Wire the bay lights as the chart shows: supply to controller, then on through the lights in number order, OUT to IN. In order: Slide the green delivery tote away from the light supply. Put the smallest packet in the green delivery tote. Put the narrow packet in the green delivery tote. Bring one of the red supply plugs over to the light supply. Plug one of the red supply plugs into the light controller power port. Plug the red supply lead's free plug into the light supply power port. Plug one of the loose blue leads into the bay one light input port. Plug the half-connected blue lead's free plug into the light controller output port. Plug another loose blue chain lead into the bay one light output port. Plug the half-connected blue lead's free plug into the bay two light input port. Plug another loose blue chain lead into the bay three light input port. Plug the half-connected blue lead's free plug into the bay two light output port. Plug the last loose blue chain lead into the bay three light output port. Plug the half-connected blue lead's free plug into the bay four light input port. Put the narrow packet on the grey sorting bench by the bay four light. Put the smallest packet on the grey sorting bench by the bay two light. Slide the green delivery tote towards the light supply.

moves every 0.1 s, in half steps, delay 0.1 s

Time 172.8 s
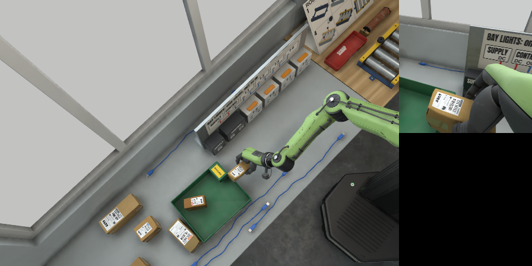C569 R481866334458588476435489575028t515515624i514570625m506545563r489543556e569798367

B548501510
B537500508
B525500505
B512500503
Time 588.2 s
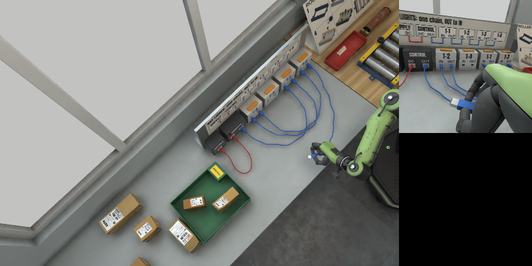C569 R562877353449586504476482595004t518533606i519559608m506545563r490543556e633821384

hold
B501500498
B506500493
B514500486
B522500481
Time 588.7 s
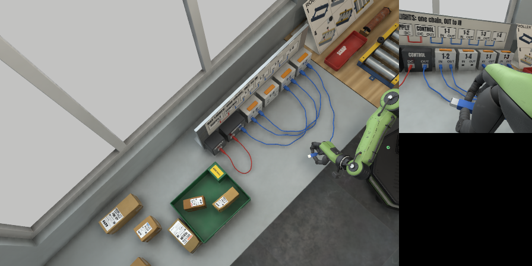C569 R562877355449586505479482596004t518533606i519559608m506545563r490543556e633821385

B529500478
R499500497 B536500473
R500500500 B543499466
B550499458
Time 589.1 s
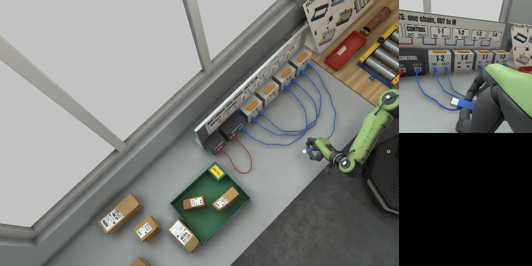C569 R556877359450586510487482597004t518533606i519559608m506545563r490543556e629821383

B555499451
B560498445
B565498438
B569497434
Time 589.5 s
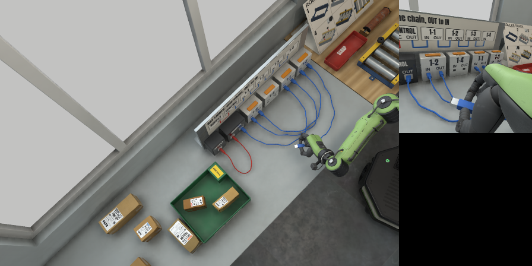C569 R548877367452586517503482598004t518533606i519559608m506545563r490543556e623821378

R499502502 B571497430
B573496426
B574496425
B576495423
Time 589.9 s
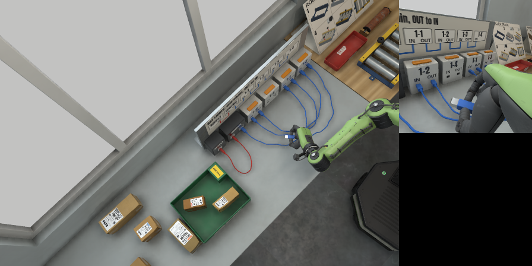C569 R539877378456586527522481596004t518533606i519559608m506545563r490543556e615821374

B576495423
B574495425
B573495427
B570496430
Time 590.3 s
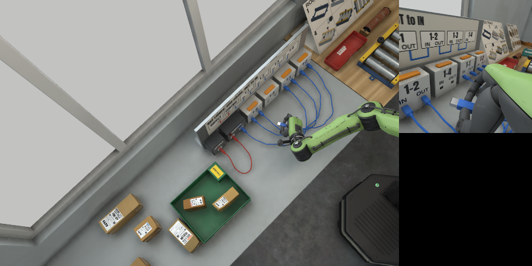C569 R532877393463586536543481589004t518533606i519559608m506545563r490543556e606821373

B567496434
B562496437
R502498501 B559496440
B553497448
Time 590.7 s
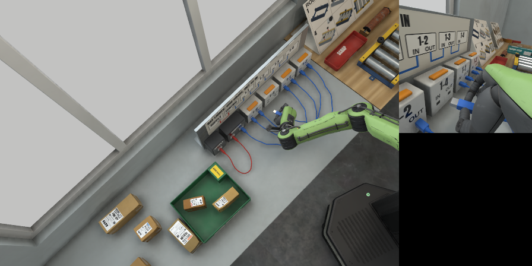C569 R530877407471586542559481579004t518533606i519559608m506545563r490543556e598821373

R500498500 B547498455
B540498461
B534498466
B527499474
